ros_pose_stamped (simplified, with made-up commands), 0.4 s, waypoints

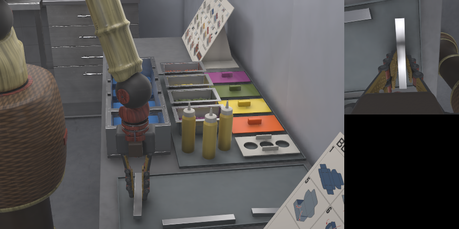R 419 -292 38, 1 0 -100, -100 4 -1, 19. Base. Camera 424 -1225 749, 8 88 -47, 100 -8 1
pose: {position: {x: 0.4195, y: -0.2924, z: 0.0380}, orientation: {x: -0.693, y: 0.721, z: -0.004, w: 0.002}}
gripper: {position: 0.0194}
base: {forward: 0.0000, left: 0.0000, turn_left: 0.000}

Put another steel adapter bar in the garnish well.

pose: {position: {x: 0.4184, y: -0.2297, z: 0.1281}, orientation: {x: -0.774, y: 0.633, z: -0.008, w: 0.001}}
gripper: {position: 0.0107}
base: {forward: 0.0000, left: -0.0001, turn_left: 0.000}
